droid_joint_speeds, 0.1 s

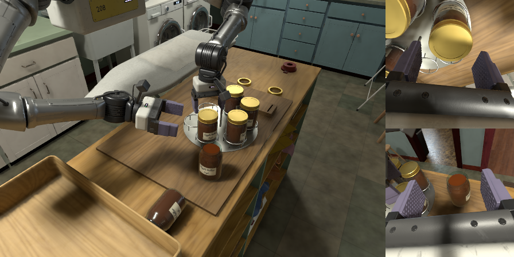R joints 45 59 -91 123 -48 -44 -73, 468 -184 216, 88 45 -16, 45 -89 0, 87. L joints 73 15 -98 94 72 -79 40, 469 -9 165, 0 0 -100, -67 -74 0, 79. Torso joints 601. Base. Camera 837 -653 658, -43 65 -62, 83 56 0

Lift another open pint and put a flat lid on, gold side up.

[0.07, -0.27, 0.04, -0.54, -0.21, 0.35, 0.31, 0.08, 0.09, 0.39, 0.08, 0.57, 0.03, -0.14, 0.53, 0.16, 0.008, 0.000, 0.000, 0.00]
